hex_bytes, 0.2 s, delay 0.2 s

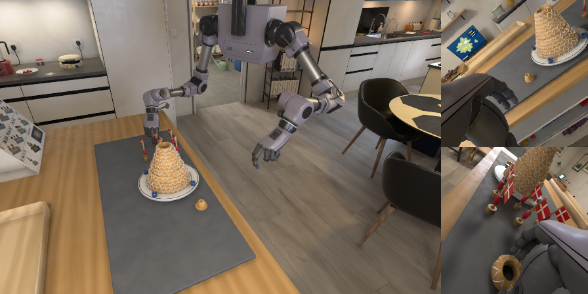R -340 705 1227, 0 100 0, 10 0 -99, 59, tips 15 10 124, 24 83 125, 5 84 125, -11 40 67, -27 37 59. L 175 548 792, 0 100 0, 89 0 45, 73, tips 15 -2 124, 24 -90 125, 5 -91 125, -11 -40 66, -27 -38 59. Base. Camera 1583, 0 53 85, 100 -1 0

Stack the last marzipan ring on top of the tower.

80080080080080080087580181D8007FC7D98008007D88018008008008008008008008008008008008003B5800800800800800800800800800800800800800800800800800800
